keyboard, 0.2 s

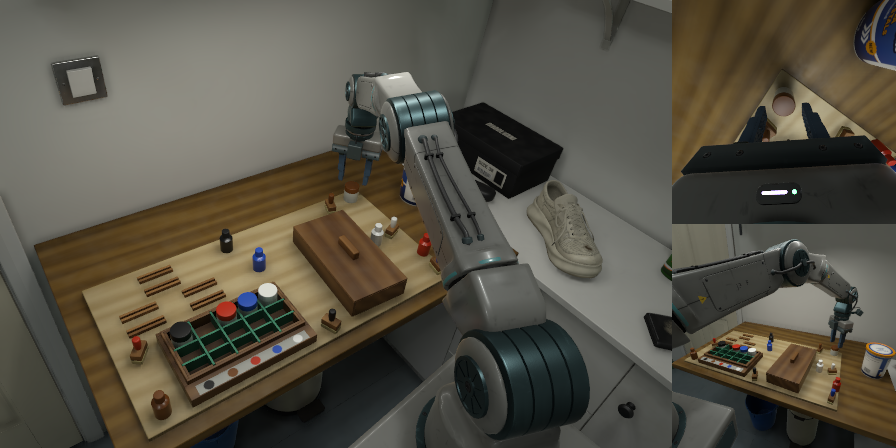R 104 707 1002, 0 100 0, 97 0 -24, 49. Base. Camera 787, 6 65 76, 100 -9 0

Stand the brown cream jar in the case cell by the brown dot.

> f14
